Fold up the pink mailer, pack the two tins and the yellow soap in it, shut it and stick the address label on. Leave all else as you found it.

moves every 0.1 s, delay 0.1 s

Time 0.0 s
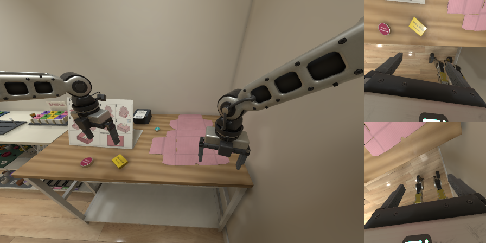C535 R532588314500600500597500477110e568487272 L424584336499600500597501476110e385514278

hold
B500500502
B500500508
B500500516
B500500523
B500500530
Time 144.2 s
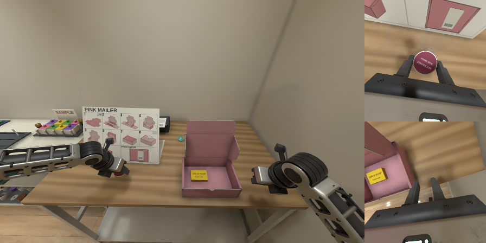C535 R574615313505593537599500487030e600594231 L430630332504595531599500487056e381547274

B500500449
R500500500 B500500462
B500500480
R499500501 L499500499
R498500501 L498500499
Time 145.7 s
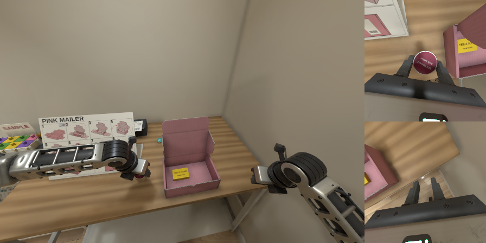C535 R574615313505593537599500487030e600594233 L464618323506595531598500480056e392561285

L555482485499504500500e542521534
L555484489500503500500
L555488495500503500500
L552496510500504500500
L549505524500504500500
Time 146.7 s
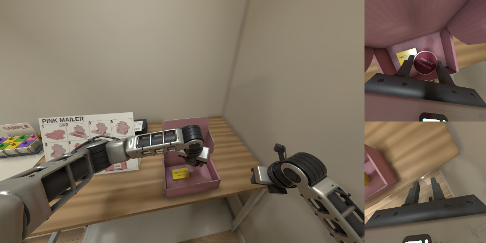C535 R574615313505593537599500487030e600594233 L518618339510595529595500467056e443571308

L507503508
hold
hold
L500500500
hold
hold
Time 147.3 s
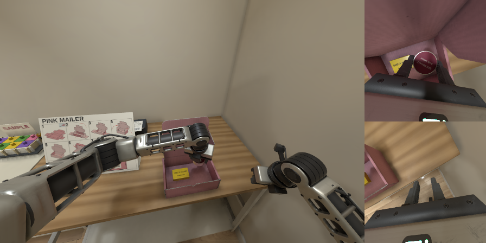C535 R574615313505593537599500487030e600594233 L520618341510595529594500467056e445571309

L501518504
L502537507
L502544507
L502541507
L501533505
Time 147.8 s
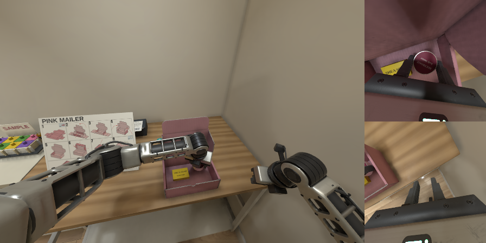C535 R574615313505593537599500487030e600594233 L521636344510595529594500467056e448577305

L501523503
L501511501
L500503500
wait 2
L499501500500500500513
hold
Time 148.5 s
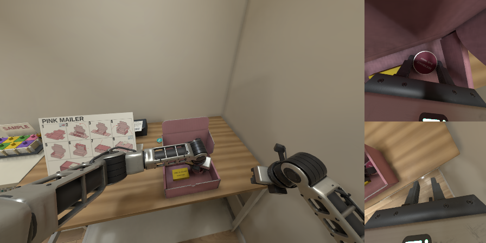C535 R574615313505593537599500487030e600594233 L522642345511595529594500467056e449579304

hold
hold
L500488498e497493505
L499466495
L497452493
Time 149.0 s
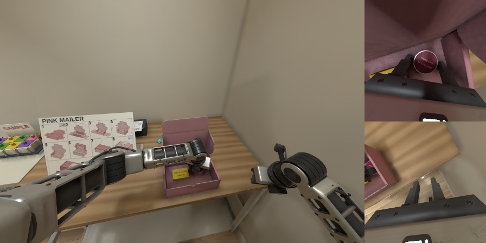C535 R574615313505593537599500487030e600594233 L521638344511595529594500467069e447577305

L495449491
L488458485499499501500
L475474475498497501500
L465487468497495501500e467499496
L461494465496495501500
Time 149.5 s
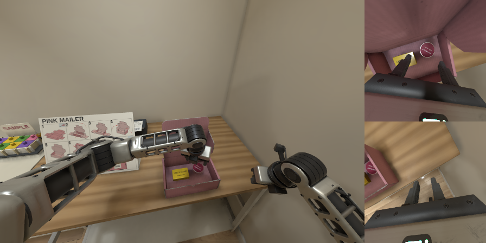C535 R574615313505593537599500487030e599594233 L513617335509595528595500469069e435572307

L459496466497495501500
L456497471497496501500
L453497481497497501500
L450498492498499501500
L448498502
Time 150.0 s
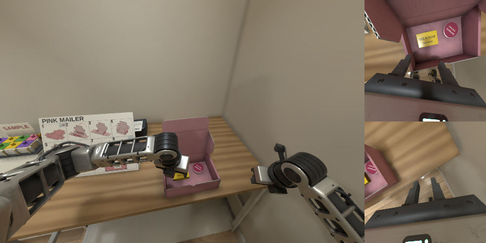C535 R574615313505593537599500487030e600594233 L489614320507597525597499476069e412570298

L448498508500501501500
L455494517501499500500e462474480
L464489530502495500500
L473484540503491500500
L482482546504489500500
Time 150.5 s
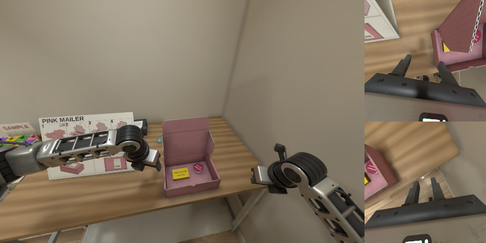C535 R574615313505593537599500487030e600594233 L465610331505596527598500480069e395559290

L488482549505488500500
L491483550505488500500
L494492549506491499500
L497506549506495499500
L501519547505498500500
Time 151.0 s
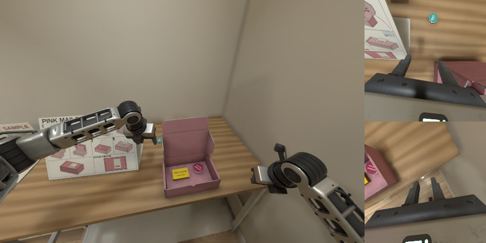C535 R574615313505593537599500487030e600594233 L459603358500593536600500500069e402559297

L505528543505502500500
L507533540505504500500e522510511
L507535539505504500500
L508534540505504500500
L508535540505505500500
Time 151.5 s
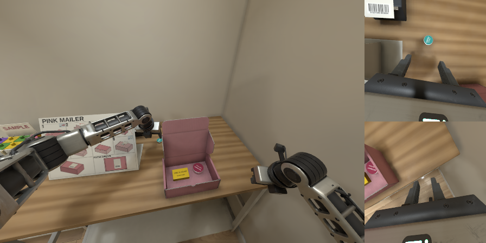C535 R574615313505593537599500487030e600594233 L462620381502590543600500496069e416566303

L506526530504504500500
L503512513
hold
hold
hold
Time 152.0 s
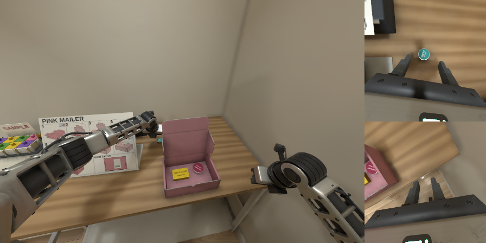C535 R574615313505593537599500487030e600594233 L464628391504588546600500492069e423568306

hold
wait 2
L500516508
L500532515
L501533514
L501525511
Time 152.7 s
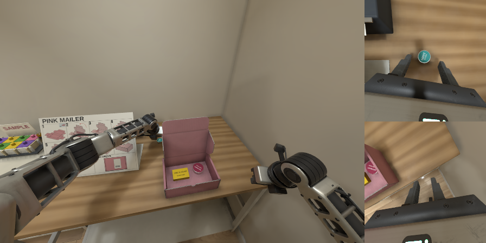C535 R574615313505593537599500487030e600594233 L463637395504589546600500492069e433571307

L500514506
hold
hold
hold
hold
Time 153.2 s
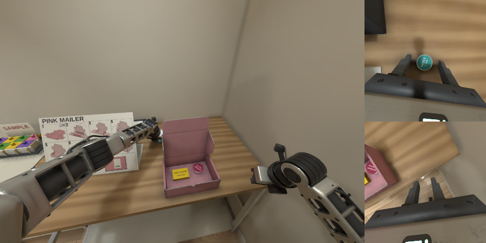C535 R574615313505593537599500487030e600594233 L464642397504588546600500492069e437571308

hold
L500501499
hold
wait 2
L500500500500500500460
L500500500500500500460
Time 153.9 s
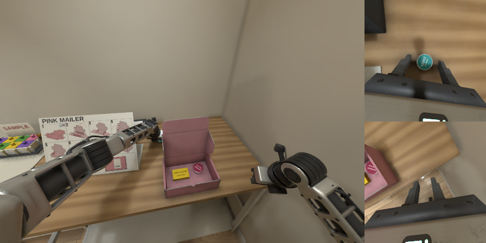C535 R574615313505593537599500487030e600594233 L464643397504588546600500492055e437571308

L500500500500500500460
L500500500500500500490
L500500500500500500490
L500500500500500500490
L500494498
L500483494
L499476490
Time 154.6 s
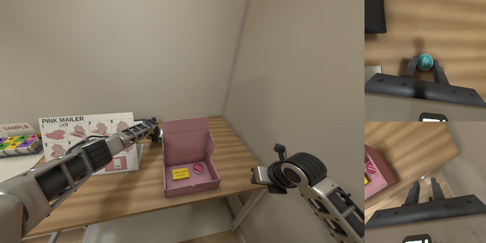C535 R574615313505593537599500487030e600594233 L464640396504588547600500492038e433571307

L499474489
L499480492500500500500e481492498
L499491496
hold
hold
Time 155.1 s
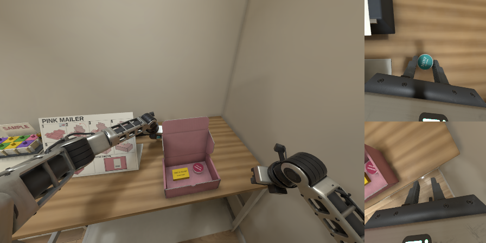C535 R574615313505593537599500487030e600594233 L463631392504588547600500492038e425568306

hold
hold
L501500501
hold
hold
hold
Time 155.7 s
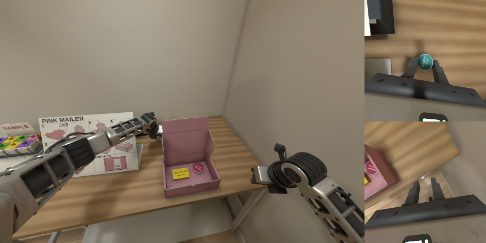C535 R574615313505593537599500487030e600594233 L463631393504588547600500492038e425568306

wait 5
L497487481496498500500
L495475462492496500500
L494470455491495500500
L495471455490495500500
L494472455490495500500
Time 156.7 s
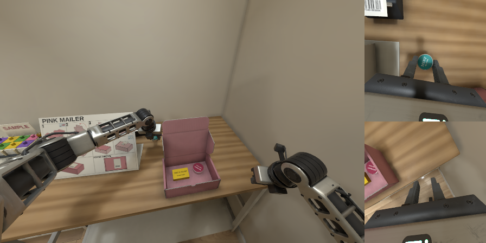C535 R574615313505593537599500487030e600594233 L461619375501593536600499499038e412565302

L494472455490495500500e478486492
L495474453490495500500
L497479452492496500500
L500491450495498500500
L502503449497499501500
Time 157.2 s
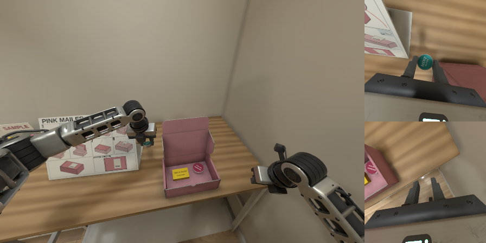C535 R574615313505593537599500487030e600594233 L459607349499597523600499506038e400559295

L505512449500499501500
L510515451
L522514460501500500500
L534512470502499500500
L545510481502498500500e535521519
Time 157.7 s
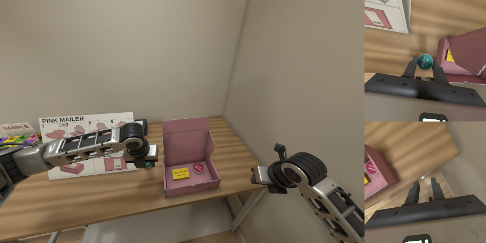C535 R574615313505593537599500487030e600594233 L469614326498597525600500508038e401566292

L550507490501497500500
L551504495501497500500
L551504497502497500500
L551504500503497500500
L551503503504497500500
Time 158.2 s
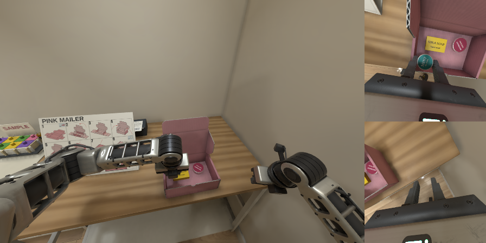C535 R574615313505593537599500487030e600594233 L497617323496596528599500514038e428576303

L551502506504497500500
L548501507504497500500e549500506
L529501504503498500500e530497504
L509500501
hold
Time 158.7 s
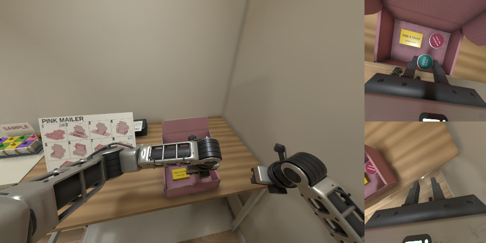C535 R573615313505593537599500487030e599594233 L516617325493594534598500519038e448577305

hold
hold
hold
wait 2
L501519504
L501537509
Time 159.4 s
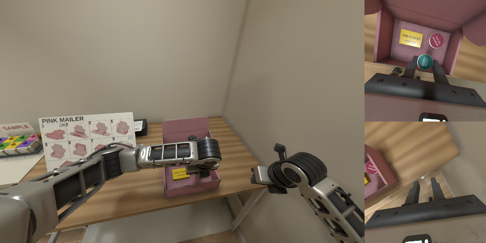C535 R574615313505593537599500487030e600594233 L516618325494594534598500518038e448578305

L500543509
L500541507
L500532505
L499522504
L500511502
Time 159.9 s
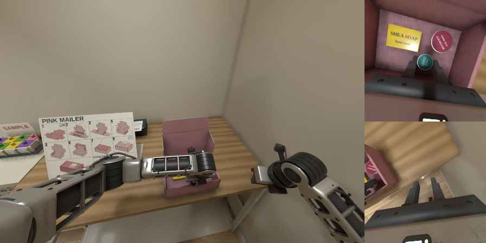C535 R574615313505593537599500487030e600594233 L516639329494594533598500518038e448583300

L500503500
hold
hold
L500500500500500500513
hold
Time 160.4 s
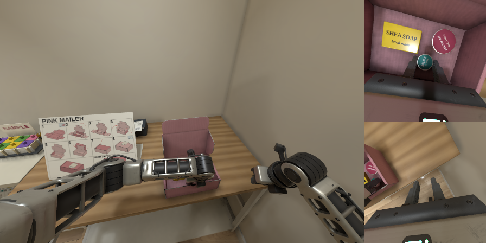C535 R574615313505593537599500487030e600594233 L516641330494594533598500518043e448584300

hold
hold
L500496500e500496503
L501476496e499491508
L501454492e499487511
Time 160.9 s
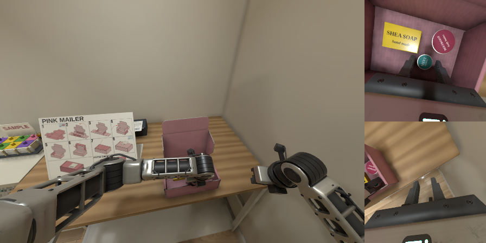C535 R574615313505593537599500487030e600594233 L516636329494594534598500518051e448582302

L500445491500502501500e500484512
R496500502500499500500 L495445492500505503500e500481512
R478501510501494500500 L484449495500513507500e491472517
R459502518502489500500 L473454499500521510500e480458522
R450503522502487500500 L468458501500525512500e474447522
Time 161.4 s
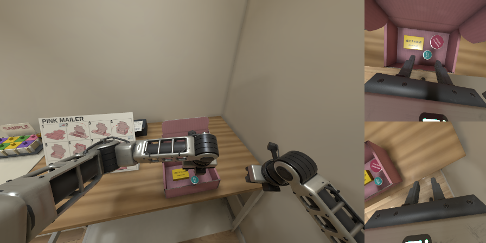C535 R564616317501592539600500496030e595595239 L510608326493593536600508499051e443567310

R449503522502487500500 L467459501500526513500e472439518
R450502522503487500500 L467459501500526513500e472437511
R453502520503487500500 L467459502500525513500e470437504
R471501512502492500500e488502513 L469460503499526513500e472447497
R491500504e496499503 L474462506499526513500e476463493
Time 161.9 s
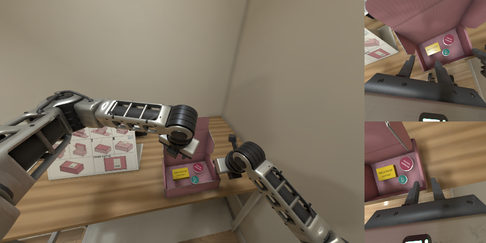C535 R540616327493591542598499518030e584596252 L493585326490591541583531453051e427535315

L487467514500526513500
L500473524500526513500
L513478533500526513500
L522482539501526512500
L526484541501526512500
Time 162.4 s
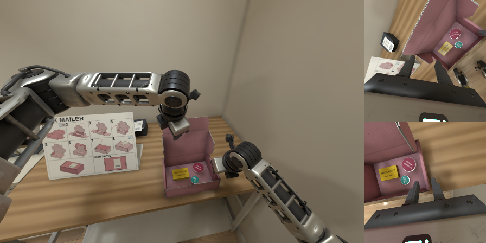C535 R540617328493591542598500518030e583596251 L494571341490588546540546421051e428525314

L525484539501524512500
L516490524501515507500
L505497508
L500500501501501500500
hold
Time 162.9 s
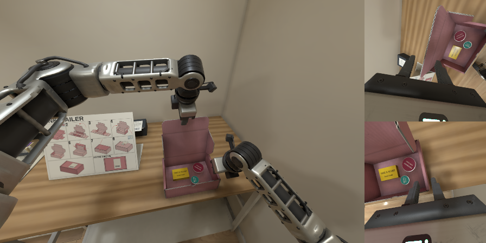C535 R540617328493591542598500518030e583596251 L501566352491587549516550415051e435523316

L500500500500500500534
L500500500e499495499
Le499495499
hold
hold
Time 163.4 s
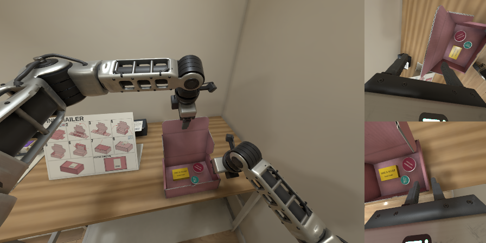C535 R540617327493591542598500518030e583596251 L501567352491587549516550415085e434522315

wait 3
R499512506 L500518502
R498525513 L499536505
R497530515 L499542507
R497529514 L499538506
R498528512 L500523502
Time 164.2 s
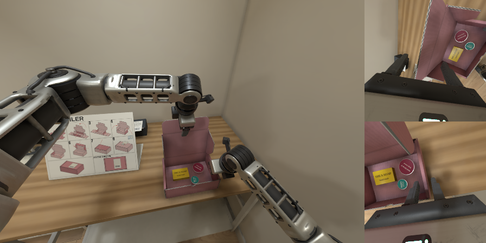C535 R539627333493591542598500518030e580597251 L501581354491587549516550415085e435530316

R498526511 L500507501
R498516507 L500500500
hold
hold
hold
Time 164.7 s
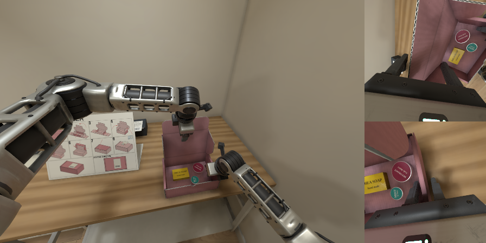C535 R538636337493591542598500518030e578597252 L501585354491587549516550415085e434531317

L500500500
hold
R500500500500500500470 L500500499500500500460
L500500498500500500460
L500500498500500500460
L500500499500500500460
